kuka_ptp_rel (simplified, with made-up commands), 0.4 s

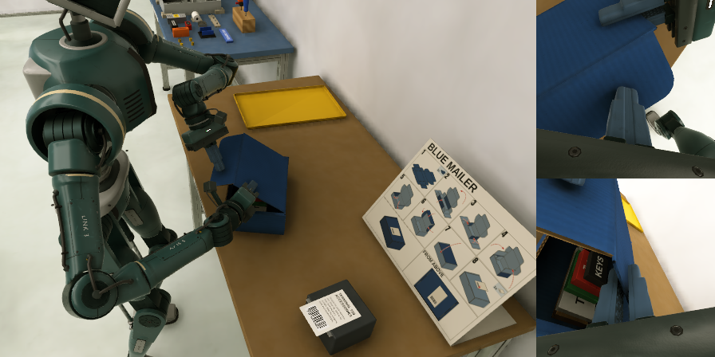R joints 9 53 -38 115 -60 25 -138, 407 -89 986, 38 91 -18, 52 -5 85, 7. L joints 64 18 -82 132 -136 93 53, 322 -41 1019, 37 -33 -87, -76 -64 -9, 0. Torso joints 478. Base. Camera 372 -944 1763, 7 75 -66, 100 -5 4

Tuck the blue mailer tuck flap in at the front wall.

R: PTP_REL {A1 0.03, A2 -0.08, A3 0.03, A4 -0.13, A5 0.05, A6 0.12, A7 -0.05}
R: GRIP(0.0)
L: PTP_REL {A1 -1.81, A2 1.31, A3 -1.98, A4 -5.78, A5 -2.73, A6 -6.14, A7 -4.04}
L: GRIP(0.3)
